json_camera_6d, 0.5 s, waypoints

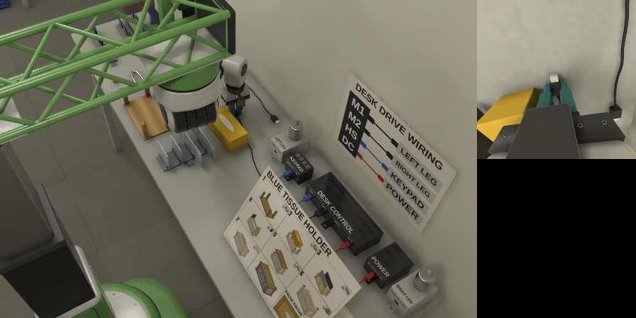R -11 -178 1861, 0 62 78, 90 -33 27, 19. Base. Camera 1370, 0 -62 -79
{"arm": {"position": [-0.011, -0.178, 1.861], "rotation": [-0.427, -0.710, 0.560, 0.904, -0.334, 0.266], "gripper": 0.019}, "base": [0.000, 0.000, 0.000]}

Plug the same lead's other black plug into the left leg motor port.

{"arm": {"position": [-0.008, -0.185, 1.833], "rotation": [-0.373, -0.729, 0.574, 0.928, -0.293, 0.232], "gripper": 0.000}, "base": [0.000, 0.000, 0.000]}
